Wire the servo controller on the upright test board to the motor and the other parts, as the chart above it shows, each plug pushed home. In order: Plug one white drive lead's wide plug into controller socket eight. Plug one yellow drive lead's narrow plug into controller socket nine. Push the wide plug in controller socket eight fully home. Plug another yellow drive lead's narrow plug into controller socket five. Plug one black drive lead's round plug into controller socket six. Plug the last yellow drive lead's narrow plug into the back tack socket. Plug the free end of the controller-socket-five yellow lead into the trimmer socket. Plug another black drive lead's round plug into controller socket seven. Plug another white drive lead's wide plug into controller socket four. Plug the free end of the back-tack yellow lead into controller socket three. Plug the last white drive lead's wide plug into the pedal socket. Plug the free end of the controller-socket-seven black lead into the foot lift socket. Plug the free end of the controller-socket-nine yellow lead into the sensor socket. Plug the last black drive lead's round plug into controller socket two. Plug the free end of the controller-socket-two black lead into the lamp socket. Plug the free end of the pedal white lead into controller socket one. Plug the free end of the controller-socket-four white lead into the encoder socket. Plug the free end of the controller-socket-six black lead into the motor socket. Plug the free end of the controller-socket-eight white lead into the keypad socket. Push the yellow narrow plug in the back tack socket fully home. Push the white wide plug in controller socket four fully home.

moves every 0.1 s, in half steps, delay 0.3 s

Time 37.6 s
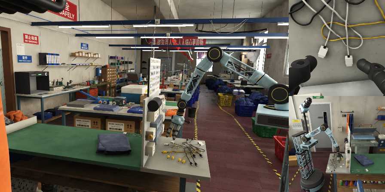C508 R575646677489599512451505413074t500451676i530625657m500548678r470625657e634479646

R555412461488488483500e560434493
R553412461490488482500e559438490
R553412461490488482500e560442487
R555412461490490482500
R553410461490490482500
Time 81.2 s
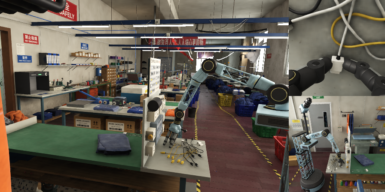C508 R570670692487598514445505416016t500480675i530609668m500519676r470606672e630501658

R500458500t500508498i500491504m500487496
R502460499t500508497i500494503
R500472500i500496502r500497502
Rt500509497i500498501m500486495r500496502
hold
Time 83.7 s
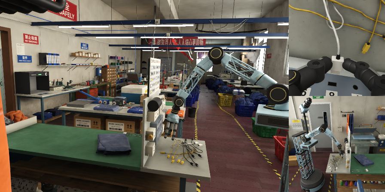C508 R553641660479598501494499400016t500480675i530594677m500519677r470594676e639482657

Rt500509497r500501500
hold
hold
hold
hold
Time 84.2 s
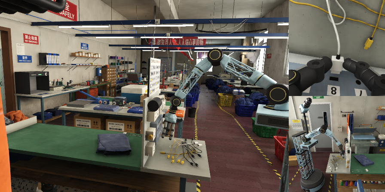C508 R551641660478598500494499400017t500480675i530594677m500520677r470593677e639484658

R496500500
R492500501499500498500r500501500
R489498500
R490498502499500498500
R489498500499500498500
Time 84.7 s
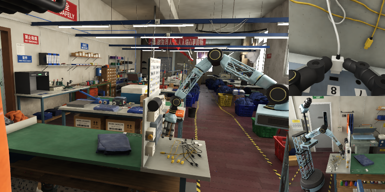C508 R550641660478598500494499400017t500480675i530594677m500520677r470593677e639484659

R489500500499498498500
R490500502498498496500
R490500502
R490500502
R490500502
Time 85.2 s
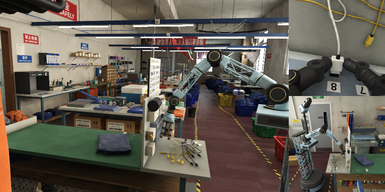C508 R547641661481598499495498400017t500480675i530594677m500520677r470594677e638487660

R490498502
R492498501
R492498501
R492500501t500511496i500501499m500482493
R492500501t500514494m500479491
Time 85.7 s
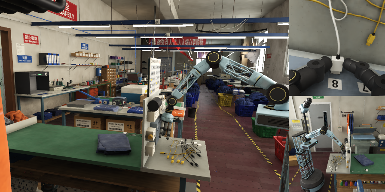C508 R545641661481598498495497400017t500480675i530594677m500520677r470594677e637489660

R489500500t500516494m500476490
R487500501t500518493m500473488
R500500500500500500500t500521491m500468485
R501500497
hold
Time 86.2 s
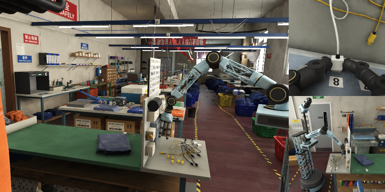C508 R544641662482598498495498400016t500480675i530595676m500519677r470594677e637490660

Rm500469485
hold
hold
hold
Rt500520492m500470486
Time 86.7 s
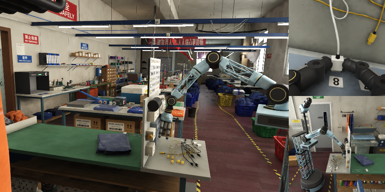C508 R544641662481598499495498400015t500480675i530595676m500519677r470595677e637489660

Rt500510496m500485494
Rt500499500m500499500
Rm500501500
hold
Rt500500499
Rt500499500m500501500
Rt500495500i500504498m500505500r500504498
Rt500493500i500515492m500506500r500508496
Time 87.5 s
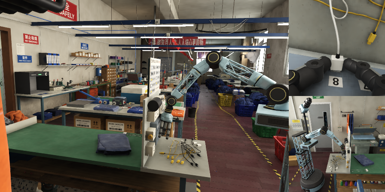C508 R544641662481598498495498400020t500478675i530595676m500521677r470594677e637489660

Ri500520488m500504500r500522487
Rt500497500i500519488r500518489
R508500499502504504500i500515489r500516489
R520502496505508511500r500512491
R527506492506512515500i500506495
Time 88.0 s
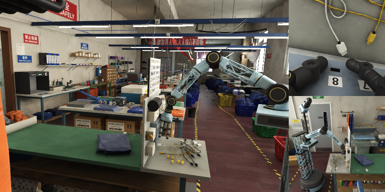C508 R544641661481598498495497400032t500471675i530614665m500526678r470612667e637489660

R526514491505512517500r500505496
R517514495504510514500r500502498
Ri500501499
R502500499r500501499
Rm500501500r500502498
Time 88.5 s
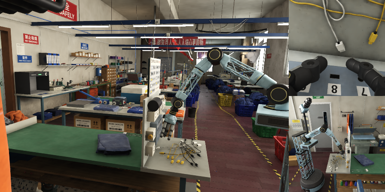C508 R549643660469595504486500401032t500471675i530624657m500526678r470624657e635482651

Rt500503500m500497500
Rt500506500m500494500
Rt500509500m500490500
Rt500511500m500489500
Rt500503500i500499501m500496499r500502498
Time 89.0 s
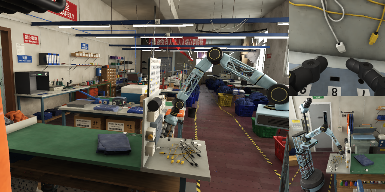C508 R549643660469595505486500401027t500473675i530624657m500524678r470622660e635482650

Rt500510496i500496504m500485494r500499500
Rt500501500i500501500m500499500r500503497
Rt500499500i500501499m500502501
Rt500506499i500498502m500493498r500504496
Rt500499502i500501499m500502502r500505495
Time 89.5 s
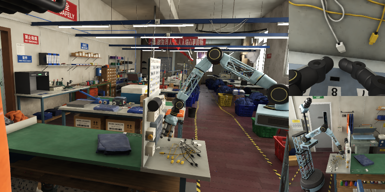C508 R549643660469595505486500401003t500484674i530623659m500510675r470619662e635482650

Rt500498501m500502501
Rt500506498i500499501m500492497r500504497
R498500501t500500501i500502498m500502501r500506494
R496498500t500504499i500501498m500496499r500504496
R493498499t500498501i500503497m500505502r500504497
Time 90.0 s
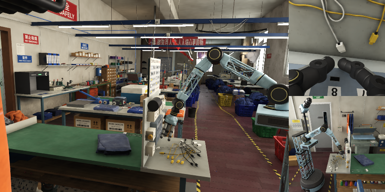C508 R549643660469595505486500401005t500484675i530622659m500512677r470619662e635482650

R488498499i500505496m500504502
R489498500i500503497
R490498502i500503497
R492500501
R494500501
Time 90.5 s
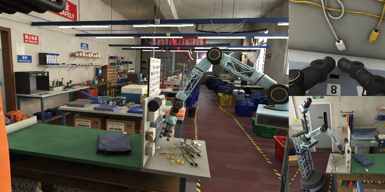C508 R547643660469595505486500401004t500485675i530623658m500513678r470625657e635482650

R496500500
hold
hold
R502500499m500501500
R508500499t500496501m500504500
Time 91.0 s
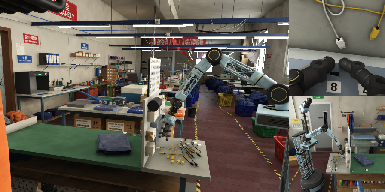C508 R545643660469595505486500401005t500485675i530624657m500513678r470625657e634483650

R516498497t500492501m500508500
R528490494t500492500
R537484490m500505500
R546478491502506499500
R553478492503514497500
R550490494505526496500
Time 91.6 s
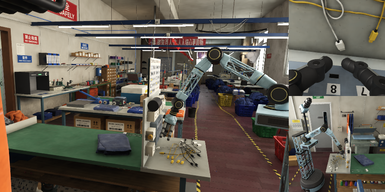C508 R550642659469595505486500401019t500478676i530624657m500520678r470625657e636479649

R548508499507536495500e471482408
R546518500507542495500e465494404
R549520502508548492500e462504399
R554522505509556490500e459514396
R557528506510562487500e458526405
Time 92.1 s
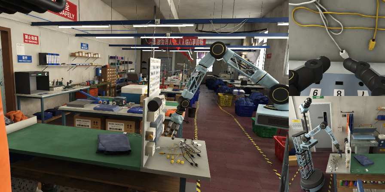C508 R563640658473595514465504406022t500476676i530624657m500521678r470625657e633472630

R557534510509570485500e460538424
R554538513508576483500e463548451
R547538517505578482500
R535536520503578481500
R519536524501576482500
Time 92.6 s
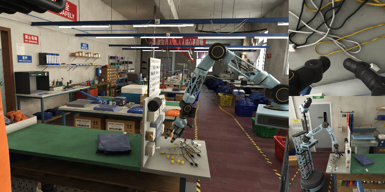C508 R578647660495596529421514440022t500476676i530624657m500521678r470625657e623479610

R500532526498564486500
R471522524498542490500
R456516519498520495500
R459522511499506498500
R475526507
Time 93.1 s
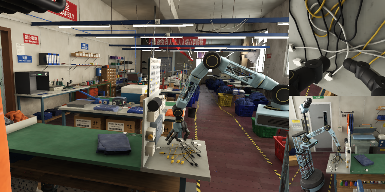C508 R584656666527593523404528500022t500476676i530624657m500521678r470625657e616494617

R486524504
R495516502501500502500
hold
R500502500
hold
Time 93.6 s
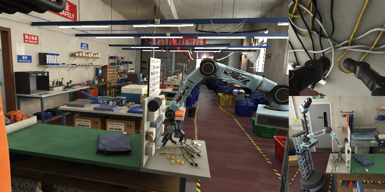C508 R576661669530593521405530505022t500476676i530624657m500521678r470625657e613502619

hold
R500500500
R500502500
R500506500498500501500
R500508500
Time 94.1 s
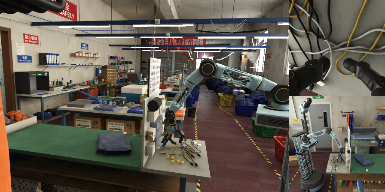C508 R576662669530593521405529505022t500476676i530624657m500521678r470625657e613503619

R501508502
R500506500
R500506500
R500508500
R500508500
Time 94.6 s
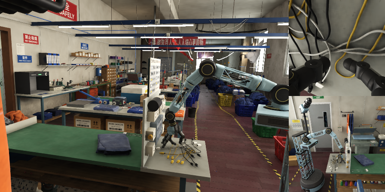C508 R576664669529593520404529505022t500476676i530624657m500521678r470625657e613504620

R500508500
R500498500
hold
R500500500
hold
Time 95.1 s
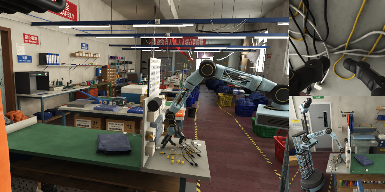C508 R576665669528594520404528505022t500476676i530624657m500521678r470625657e613505621

hold
hold
R504502500
R511504504
R523504512
R535502520
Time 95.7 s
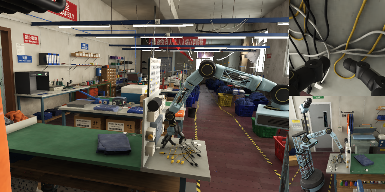C508 R576665669529594520404528505022t500476676i530625657m500521678r470625657e613505620

R544500525
R545500524i500497503
R544500525i500496504
R540498522i500496504
R525482513i500495504
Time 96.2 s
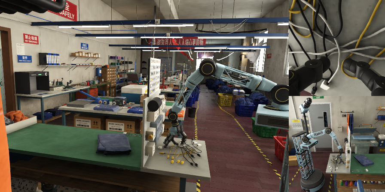C508 R584665673528594520404528505022t500476676i530627654m500521678r470625657e615502624

R511466504i500495504
R500472500i500498502
Ri500502498
Ri500502498
Ri500501499
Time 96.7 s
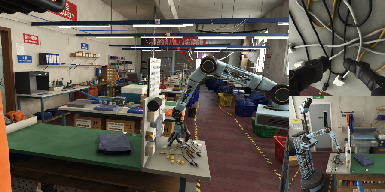C508 R590661676529594520404528505022t500476676i530622659m500521678r470625657e617496625

R500498500t500498500i500503497m500502500
R500490500t500495500m500505500
R500480500t500491500i500505496m500509500
R501462497500496500500t500489500i500503497m500511500
R504448494498492501500t500488500i500504497m500511500
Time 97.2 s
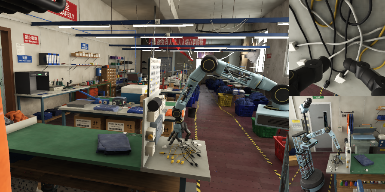C508 R590660676529593520404529505024t500475676i530621660m500522678r470625657e617496625

R510430487493480505500t500488500m500511500
R516418478488466507500t500488500m500511500
R522410471484452507500t500488500m500512500e565398504
R523408468478446505500t500488500m500512500e575400513
R523406464477442503500t500490500m500510500e589402533
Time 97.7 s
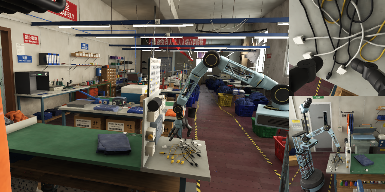C508 R591649675526594521404527497051t500462676i530625656m500536678r470625657e622485624

R525404467477440501500t500493500e599410546
R525402467476440500500
R522404464474440496500
R522404464474438492500
R520404465475438489500
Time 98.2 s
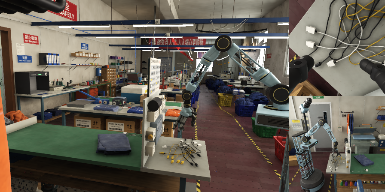C508 R598622665512599512421516441083t500446676i530624658m500552678r470625657e649454632

R518408466477442488500
R516416467481446486500
R513436475485458487500
R508458483489472490500
R501480493
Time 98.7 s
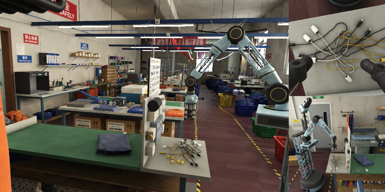C508 R603596655516599499466505406085t500445676i530624658m500553678r470625657e669442637

hold
R500502500499500498500
hold
Rt500502500m500499500
R495508502502498504500t500505500m500495500
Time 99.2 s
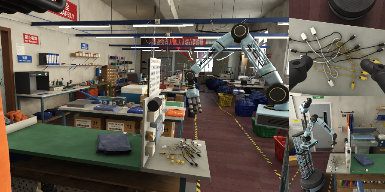C508 R605588652522598497484500401085t500445676i530624658m500553678r470625657e671440637

R486522504501492508500t500508500m500492500
R475542507501486513500t500511500m500490500
R464560512504480518500t500512500m500489500
R456574515504474524500t500512500m500489500
R454578514503472527500t500512500m500488500
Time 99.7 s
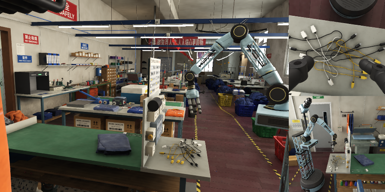C508 R603591653519598498487500401077t500449676i530624658m500549678r470625657e670441638

R454580514501472528500t500512500m500488500
R453580516499472529500t500508500m500493500
R451580517498472529500t500506499i500499500m500491498r500498502
R451580517498472529500t500501500i500501499m500498500r500501500
R452580519495472528500t500503500m500497500
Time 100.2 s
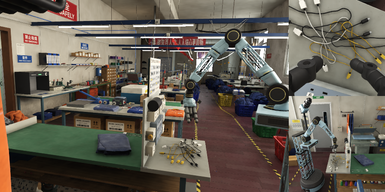C508 R590612656498600502512502401040t500467676i530624658m500530678r470625657e661452648

R452580519495472528500t500506499i500502498m500492498r500499501
R454580520492472527500t500501500i500503497m500499500r500499500
R455576517492474526500t500501500m500499500e505596596
R458570518493476523500i500505496m500503501r500502498e515598594
R461562515492478521500r500505496e526604595
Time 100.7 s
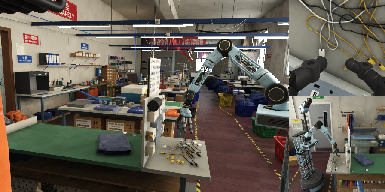C508 R577634661475597494536503407026t500473675i530621660m500522677r470624658e657472668

R463558514491480519500i500503497e537612595
R455554517493484518500r500503497
R449550518494486516500
R450542515494490511500
R458536514
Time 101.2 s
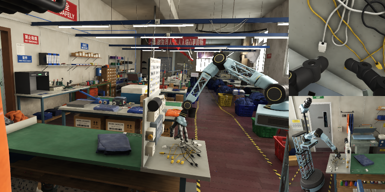C508 R566650664462591481553504415028t500473676i530625657m500524678r470624658e661494687

R468532507499498503500
R477532503
R488528503
R493520503
R496510500
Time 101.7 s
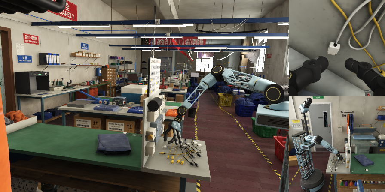C508 R555661667458587474559505420028t500473676i530625657m500524678r470625657e663517698

hold
hold
hold
R499500498500502500500
R495502498
